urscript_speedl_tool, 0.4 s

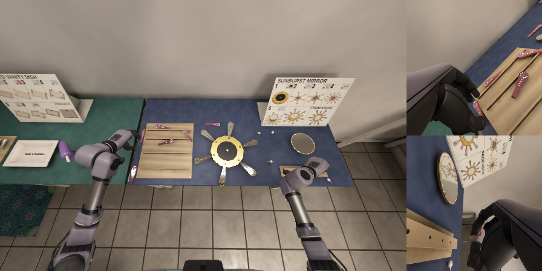R 599 715 127, 75 62 -21, 45 -26 85, 0, tips 14 35 107, 22 56 109, 5 45 63, -12 42 56, -28 40 51. L -351 652 252, 4 99 14, -26 14 -96, 34, tips 15 -22 125, 23 -72 125, 5 -71 125, -11 -40 66, -27 -38 59. Base. Head 0 66. Camera 786, 0 91 41, 100 0 0

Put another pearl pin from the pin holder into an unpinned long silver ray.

speedl(in_tool([0.020, -0.004, -0.025, -0.11, 0.04, -0.10]), a=5) # right
rq_move(255) # right
set_thumb([0.000, 0.000, 0.000]) # right
set_index([0.000, 0.000, 0.000]) # right
set_middle([0.000, 0.000, 0.000]) # right
set_ring([0.000, 0.000, 0.000]) # right
set_little([0.000, 0.000, 0.000]) # right
speedl(in_tool([0.000, 0.000, 0.000, 0.00, 0.00, 0.00]), a=5) # left
rq_move(163) # left
set_thumb([0.000, 0.000, 0.000]) # left
set_index([0.000, 0.000, 0.000]) # left
set_middle([0.000, 0.000, 0.000]) # left
set_ring([0.000, 0.000, 0.000]) # left
set_little([0.000, 0.000, 0.000]) # left
set_base([0.000, 0.000, 0.000])
set_head([0.00, 0.00])
